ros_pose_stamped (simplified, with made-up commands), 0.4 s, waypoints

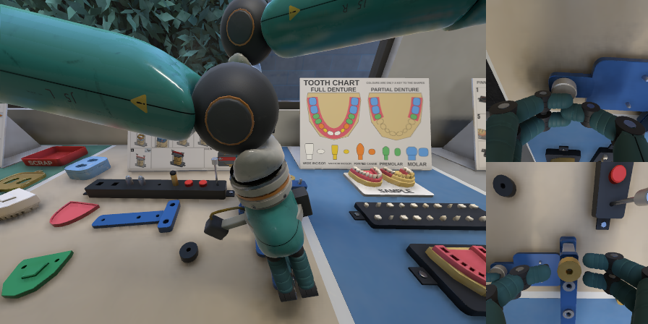R 465 -7 885, 1 0 -100, 100 5 1, 34, tips 0 -26 129, 12 25 131, -12 25 131. L 337 -74 824, -1 -35 -94, 100 -1 -1, 0, tips 0 2 127, 12 -2 128, -12 -2 130. Base. Head 0 28. Camera 199 0 1071, 88 0 -47, 0 -100 0
right_pose: {position: {x: 0.4655, y: -0.0068, z: 0.8850}, orientation: {x: 0.689, y: 0.725, z: 0.003, w: 0.004}}
right_gripper: {position: 0.0336}
right_thumb: {thumb_x: 0.0000, thumb_y: -0.0261, thumb_z: 0.1295}
right_index: {index_x: 0.0115, index_y: 0.0247, index_z: 0.1309}
right_middle: {middle_x: -0.0115, middle_y: 0.0245, middle_z: 0.1306}
left_pose: {position: {x: 0.3373, y: -0.0742, z: 0.8242}, orientation: {x: 0.699, y: 0.693, z: -0.128, w: 0.121}}
left_gripper: {position: 0.0000}
left_thumb: {thumb_x: 0.0000, thumb_y: 0.0023, thumb_z: 0.1274}
left_index: {index_x: 0.0115, index_y: -0.0021, index_z: 0.1280}
left_middle: {middle_x: -0.0115, middle_y: -0.0022, middle_z: 0.1295}
base: {forward: 0.0000, left: 0.0000, turn_left: 0.000}
head: {pan: 0.000, tilt: 0.488}

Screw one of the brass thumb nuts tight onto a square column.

right_pose: {position: {x: 0.4669, y: -0.0073, z: 0.8832}, orientation: {x: 0.367, y: 0.930, z: 0.001, w: 0.005}}
right_gripper: {position: 0.0203}
right_thumb: {thumb_x: 0.0000, thumb_y: -0.0191, thumb_z: 0.1295}
right_index: {index_x: 0.0115, index_y: 0.0177, index_z: 0.1309}
right_middle: {middle_x: -0.0115, middle_y: 0.0175, middle_z: 0.1306}
left_pose: {position: {x: 0.3382, y: -0.0737, z: 0.8215}, orientation: {x: 0.699, y: 0.693, z: -0.128, w: 0.121}}
left_gripper: {position: 0.0004}
left_thumb: {thumb_x: 0.0000, thumb_y: -0.0026, thumb_z: 0.1244}
left_index: {index_x: 0.0115, index_y: 0.0019, index_z: 0.1271}
left_middle: {middle_x: -0.0115, middle_y: 0.0027, middle_z: 0.1267}
